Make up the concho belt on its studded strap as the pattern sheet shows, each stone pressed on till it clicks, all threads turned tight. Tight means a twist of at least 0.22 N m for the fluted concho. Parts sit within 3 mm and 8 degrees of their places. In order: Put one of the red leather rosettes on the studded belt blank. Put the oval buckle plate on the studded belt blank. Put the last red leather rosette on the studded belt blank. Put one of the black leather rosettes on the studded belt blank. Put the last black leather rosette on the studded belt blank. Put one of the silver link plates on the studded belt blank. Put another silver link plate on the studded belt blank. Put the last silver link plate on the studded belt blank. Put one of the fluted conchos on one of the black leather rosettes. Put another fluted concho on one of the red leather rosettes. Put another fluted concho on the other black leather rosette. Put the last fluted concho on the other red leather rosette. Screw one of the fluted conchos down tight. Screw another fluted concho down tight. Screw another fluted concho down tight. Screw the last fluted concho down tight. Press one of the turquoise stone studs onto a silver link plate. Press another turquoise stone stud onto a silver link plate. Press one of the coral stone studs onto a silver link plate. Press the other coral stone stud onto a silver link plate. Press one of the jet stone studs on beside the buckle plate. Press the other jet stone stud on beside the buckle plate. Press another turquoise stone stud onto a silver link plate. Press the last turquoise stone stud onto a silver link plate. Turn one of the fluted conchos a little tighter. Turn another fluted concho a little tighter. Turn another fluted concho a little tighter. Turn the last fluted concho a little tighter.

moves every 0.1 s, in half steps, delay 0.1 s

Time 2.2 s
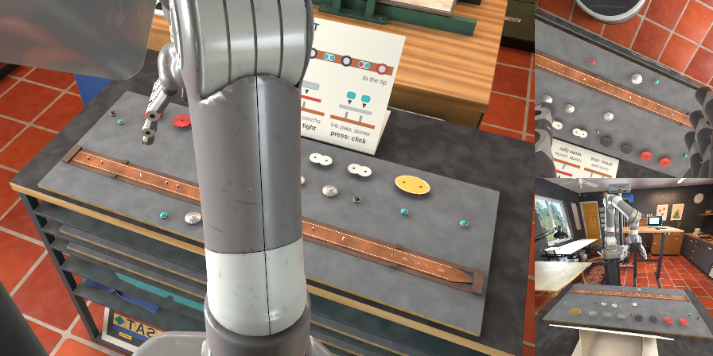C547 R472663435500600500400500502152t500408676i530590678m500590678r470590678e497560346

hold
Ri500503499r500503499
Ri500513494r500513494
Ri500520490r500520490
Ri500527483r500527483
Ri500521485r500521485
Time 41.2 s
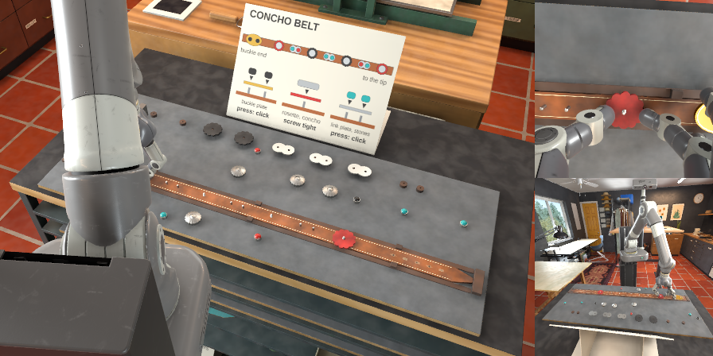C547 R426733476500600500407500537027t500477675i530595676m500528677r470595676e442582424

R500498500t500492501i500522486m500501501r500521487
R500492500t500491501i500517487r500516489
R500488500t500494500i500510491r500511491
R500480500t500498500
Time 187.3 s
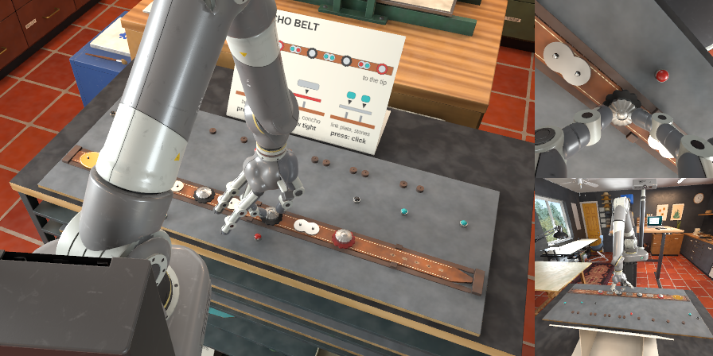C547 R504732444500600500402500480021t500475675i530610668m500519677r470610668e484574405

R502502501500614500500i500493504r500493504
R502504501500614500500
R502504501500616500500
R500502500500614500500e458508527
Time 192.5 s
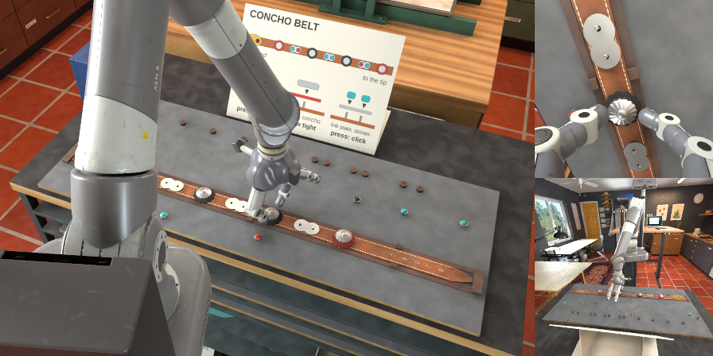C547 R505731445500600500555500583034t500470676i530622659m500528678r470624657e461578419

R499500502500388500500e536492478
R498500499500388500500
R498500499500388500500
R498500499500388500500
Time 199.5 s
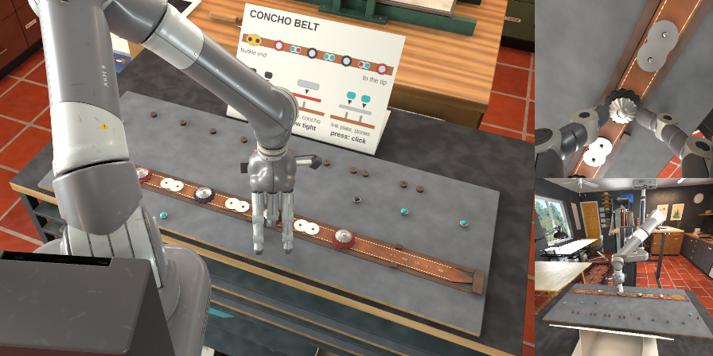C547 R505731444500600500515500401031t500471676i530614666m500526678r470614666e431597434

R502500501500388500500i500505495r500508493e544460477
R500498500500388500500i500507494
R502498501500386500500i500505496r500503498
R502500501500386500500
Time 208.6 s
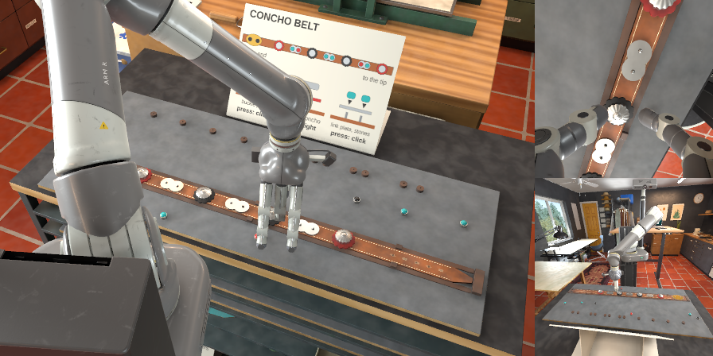C547 R511723442500600500499500400035t500469676i530624657m500528678r470625657e434593432

R523498491502406501500
R521500490502406501500
R521500490500404500500
R523498491501404498500
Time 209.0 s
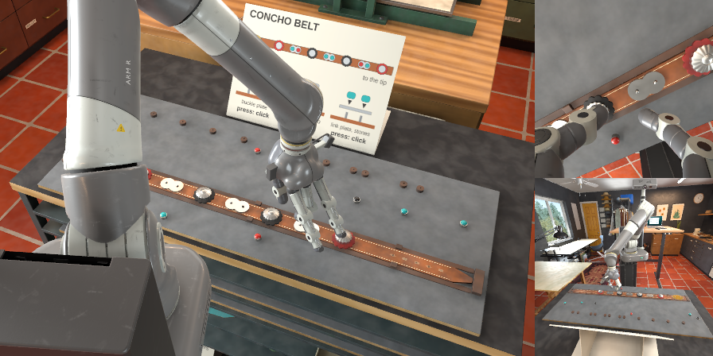C547 R516723440499600500567500425035t500469676i530624657m500528678r470625657e448584426

R523498491501404498500
R523500491500406500500e545482475
R523500491500406500500
R521500490500404500500
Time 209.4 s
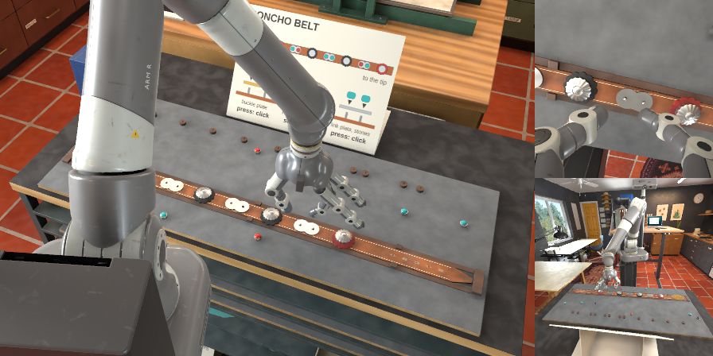C547 R521723438500600500599500490035t500469676i530624657m500528678r470625657e459579420

R521498490500404500500
R523500491500404500500
R523500491500406500500
R523500491500406500500
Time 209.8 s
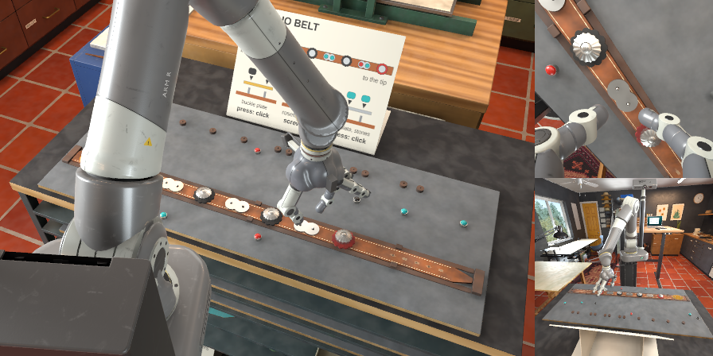C547 R526723436500600500580500560035t500469676i530624657m500528678r470625657e470575413

R523498491500404500500
R523500491500404500500
R521500490500406500500
R521500490500406500500e533498476
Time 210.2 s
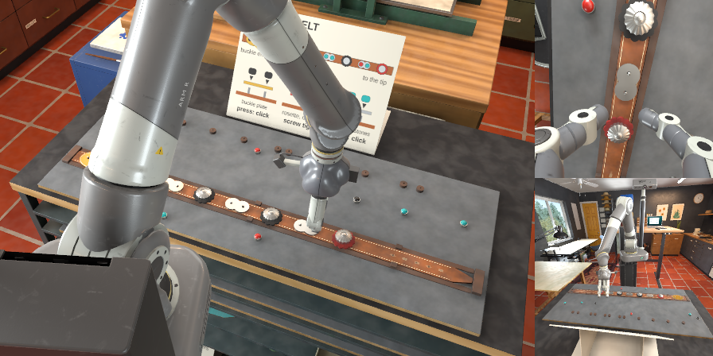C547 R531723434500600500518500598035t500469676i530624657m500528678r470625657e480574407

R523500491500404500500e533500476
R523500491500404500500e535500473
R524500489500406500500e534500470
R524500489500406500500e533500472
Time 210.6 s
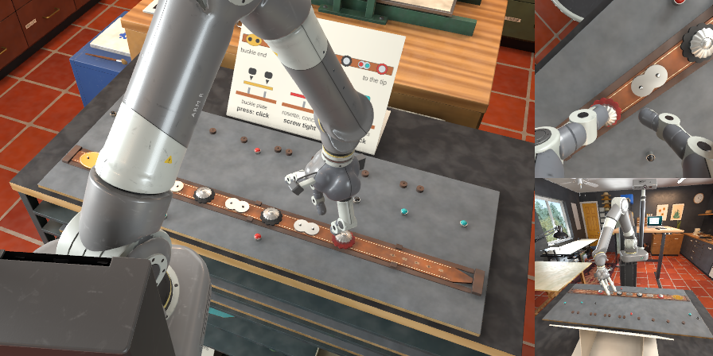C547 R536723432500600500447500585035t500469676i530624657m500528678r470625657e487573401

R523500491502404501500e533502472
R522500493502404501500e532502471
R520504492500406500500e533504472
R517510492500412500500e533508476
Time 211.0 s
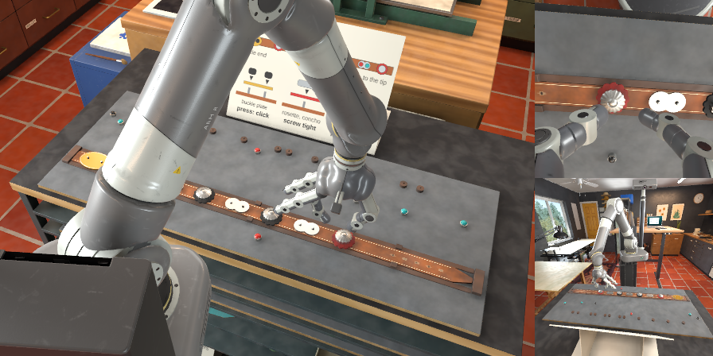C547 R541723430500600500404500527035t500469676i530624657m500528678r470625657e495574395

R513514494500426500500
R509514497500444500500
R504518498501466498500e526510486
R501526498e527514492
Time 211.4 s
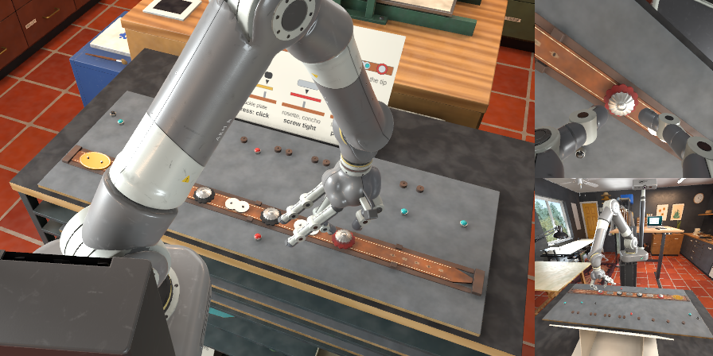C547 R544726429500600500403499475035t500469676i530624657m500528678r470625657e501576391

R501528498e521516504
R502524501
R499514502500500500500
R498506499
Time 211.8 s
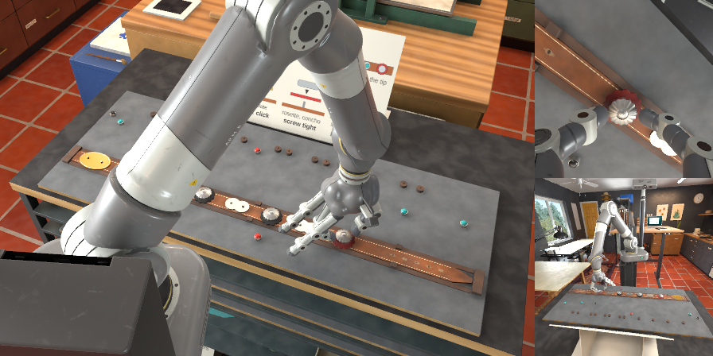C547 R544732429500600500404500473035t500469676i530624657m500528678r470625657e506579391

hold
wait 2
Rt500505500m500495500
hold
Rt500499500
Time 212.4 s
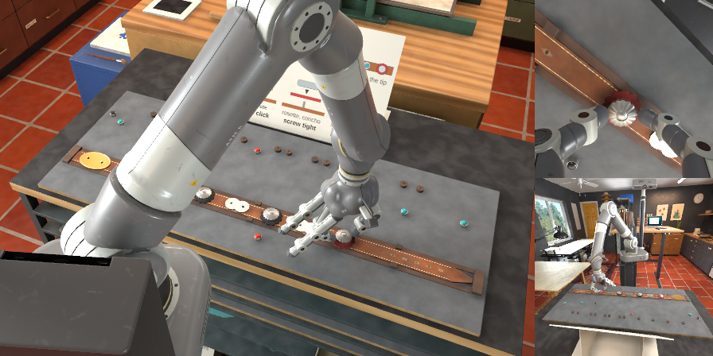C547 R544732429500600500404500473031t500471676i530624657m500525678r470625657e506580391

Rt500499500m500495500
Rt500503499i500499501m500497499
Rt500508498i500494505m500494498r500496504
R502500501500514500500i500493506r500492507
R501500503500538500500i500492506r500491508
R499500502500566500500i500492506m500494498r500492506
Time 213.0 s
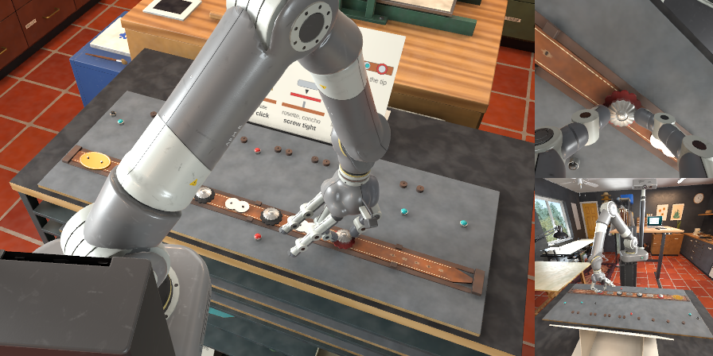C547 R544732429500600500403500477026t500473676i530620661m500522678r470621660e506580391

R499502502500592500500i500492506r500494504
R499502502500608500500i500492505m500495499r500495503
R501502503500612500500i500492505r500494504
R501504503499614502500i500493504r500493505
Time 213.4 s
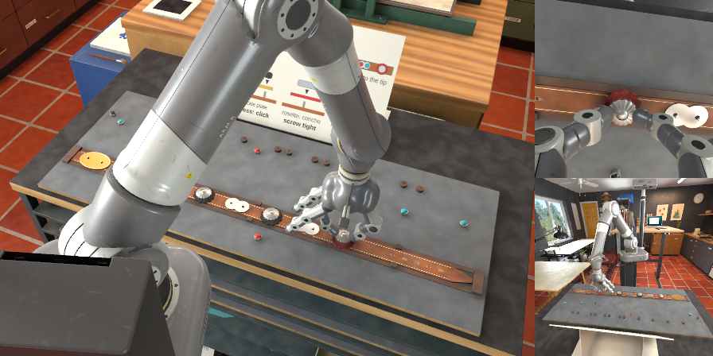C547 R544732429500600500408500540021t500475675i530610668m500520677r470612667e502579396

R500504500499612502500i500493504r500493504e472506542
R500502500500612500500r500497502
R500504500500612500500
R500504500500612500500t500504500i500498501r500498501
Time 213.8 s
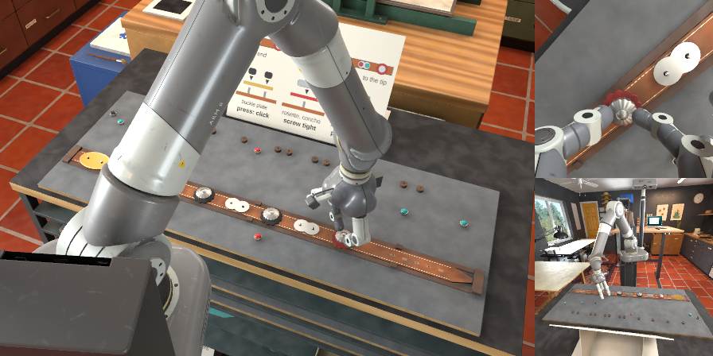C547 R544732429500600500471500596021t500475675i530602673m500519677r470604672e496580404

R501504498499612502500r500499500
R501504498499614502500
R500504500500614500500t500503499r500498500
R500504500498612499500r500497501e465520546
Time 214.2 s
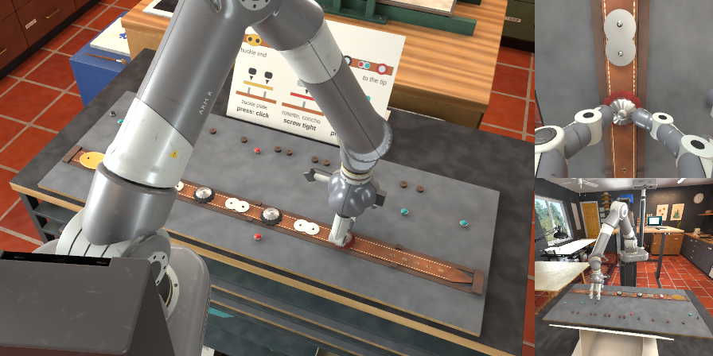C547 R545732429499600500553500584020t500476675i530600674m500520677r470603672e490582412

R499504497498612499500
R498504499500612500500
R499504497500612500500e466530544
R499504497500612500500
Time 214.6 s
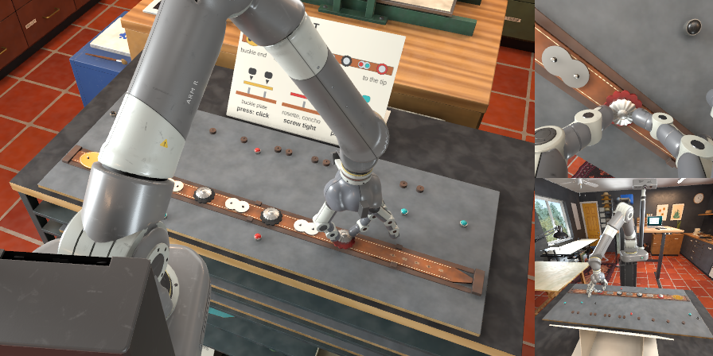C547 R545732429500600500599500515020t500476675i530600674m500520677r470601673e483586421

R498504499500612500500
R498504499500614500500
R498504499500614500500
R498506499500612500500
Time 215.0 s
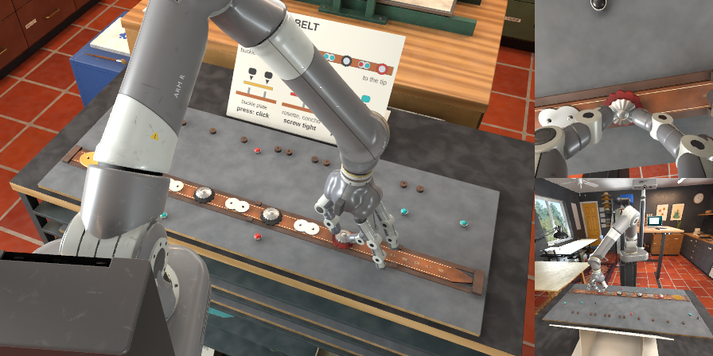C547 R545732428500600500576500435020t500476675i530600674m500519677r470601673e475593430

R498506499499612502500
R497504501499612502500e461554544
R497506501498612499500
R497506501498612499500
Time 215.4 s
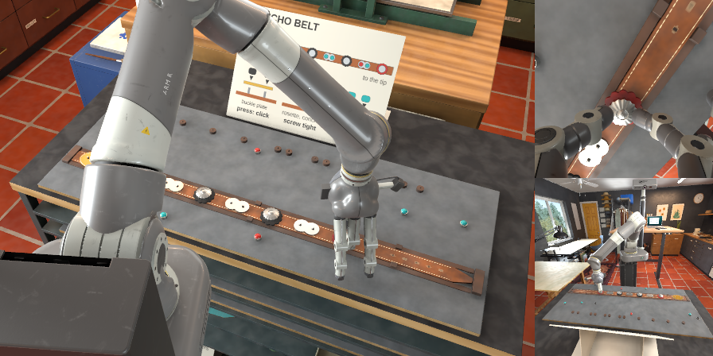C547 R544732428499600500500500400020t500476675i530600674m500520677r470601673e467602439

R497504501500612500500
R497506501500610500500
R497506501500610500500
R499504502500600500500
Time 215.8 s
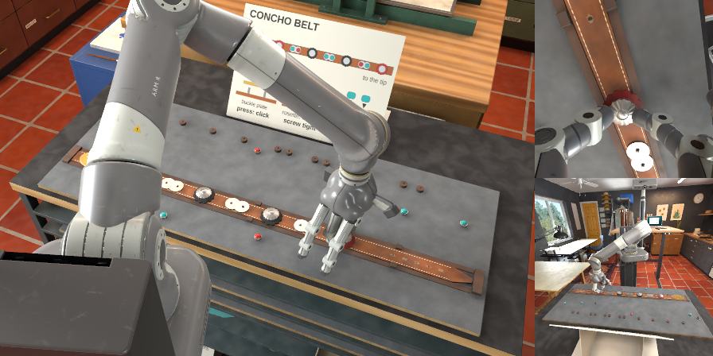C547 R544732429500600500425500434020t500476675i530600674m500520677r470601673e460614446

R499506502499580502500
R499506502499552502500
R500504500500524500500
hold
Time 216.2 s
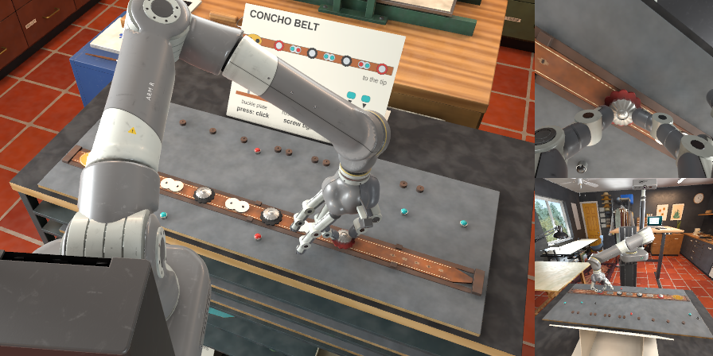C547 R544732429500600500401500488020t500476675i530600674m500520677r470601673e456623449

Rm500495499
hold
Rt500502500m500497499
R498500499t500501500m500499500
R498498499500488500500t500498500m500501500
R498500499500464500500t500497500m500503500
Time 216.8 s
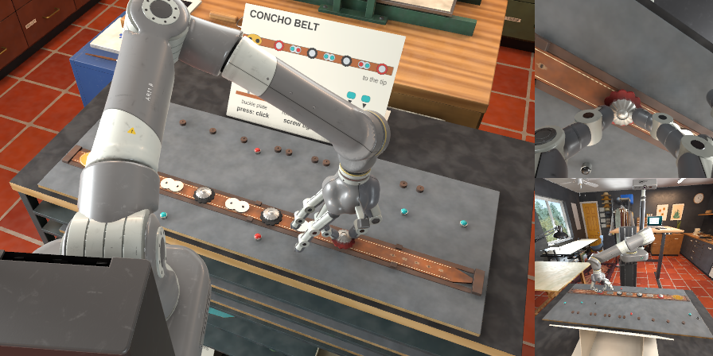C547 R544732429500600500400500491020t500476675i530600674m500520677r470601673e456623449

R500498500500438500500t500496500m500504500
R500496500500414500500
R501496498500398500500i500502499m500503500r500502499
R502498497500392500500i500513493m500503500r500512493
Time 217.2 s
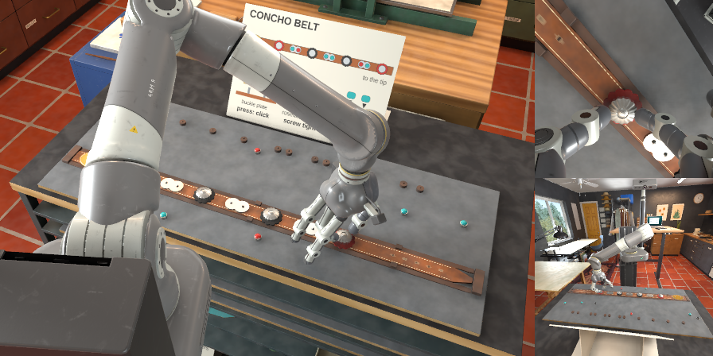C547 R544731429500600500414500448027t500472675i530600674m500523677r470601673e458616447

R503500499500390500500t500499500i500516490r500515491
R502500501500390500500i500514490m500502501r500515490e532454471
R500500500500388500500i500510492m500502501r500512491
R501500498500388500500t500499501i500512490r500509493
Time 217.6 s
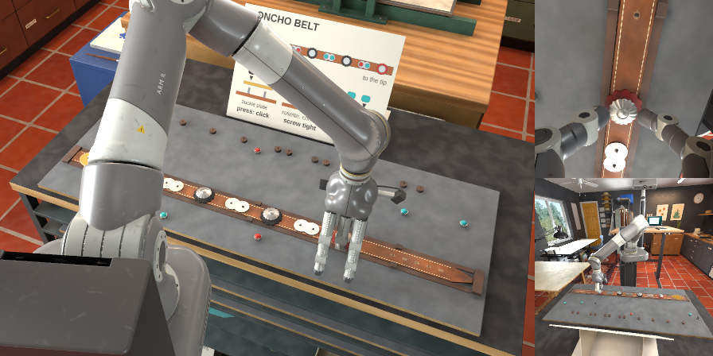C547 R544731428500600500481500402031t500471675i530613667m500526677r470615665e465604440

R503500499500390500500i500510492r500506495
R502498501500390500500
R501498503500390500500
R499500502500390500500
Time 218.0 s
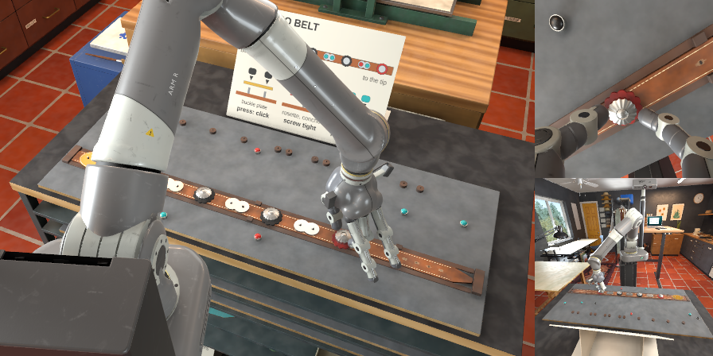C547 R545731428500600500563500422033t500470676i530624658m500527678r470624658e473594432

R500500500500390500500
R500500500500388500500
R499500502500390500500e532478463
R501500503500390500500
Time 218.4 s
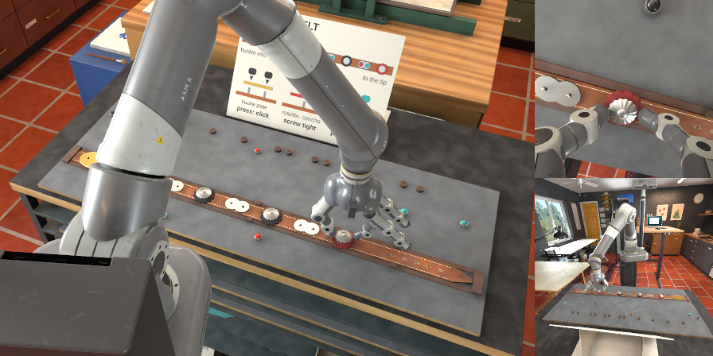C547 R545731429500600500600500497033t500470676i530624657m500527678r470624657e481587422

R499500502499390502500
R500500500499390502500
R500500500500390500500
R497500501502390501500
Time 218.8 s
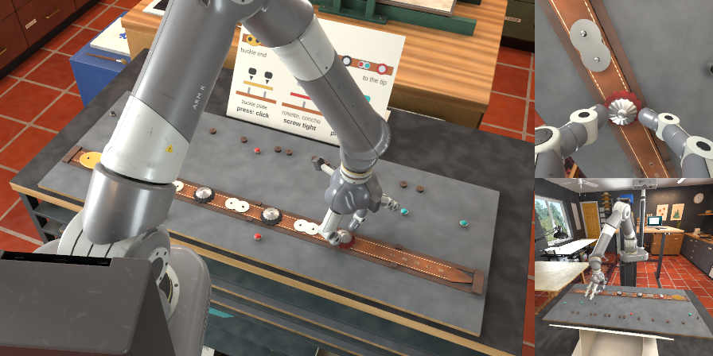C547 R545731429500600500568501573033t500470676i530624657m500527678r470624657e488583414

R496500499500390500500
R500500500500390500500
R497500501500390500500e525494469
R498500499502390501500
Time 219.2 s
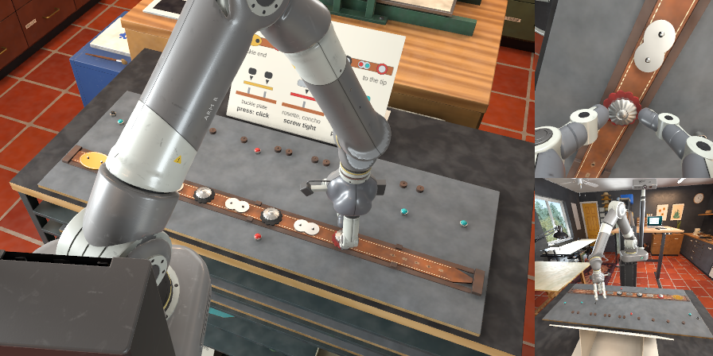C547 R544731429500600500489500599033t500470676i530624657m500527678r470624657e495580406

R498500499500390500500
R499500497500392500500
R498502499500390500500
R501502498500390500500e524502471
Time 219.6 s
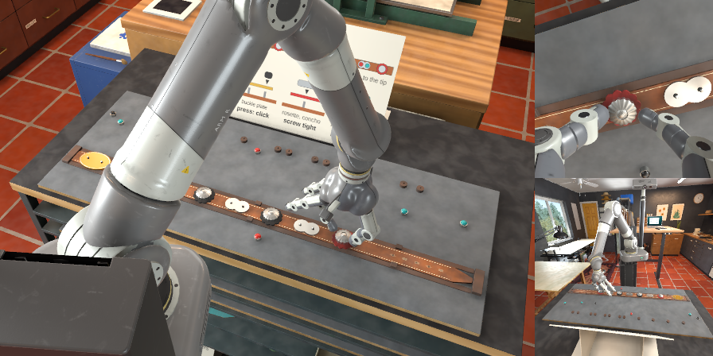C547 R544732429500600500418500557033t500470676i530624657m500527678r470624657e501579398

R501504498502398501500
R500504500502418501500
R500502500500446500500
R498500499500474500500
